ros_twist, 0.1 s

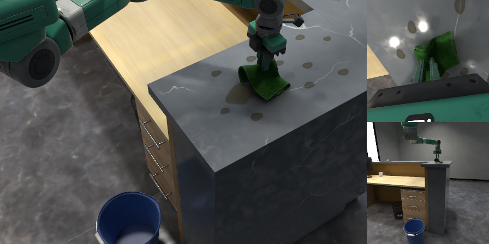R 584 -114 1135, 0 0 -100, 0 -100 0, 11. Base. Camera -27 -826 2026, 28 56 -78, 87 -49 -4

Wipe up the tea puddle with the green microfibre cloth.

twist: {linear: {x: 0.000, y: 0.000, z: 0.000}, angular: {x: 0.00, y: 0.00, z: 0.00}}
gripper: {position: 0.005}
cmd_vel: {linear: {x: 0.014, y: 0.002}, angular: {z: 0.00}}
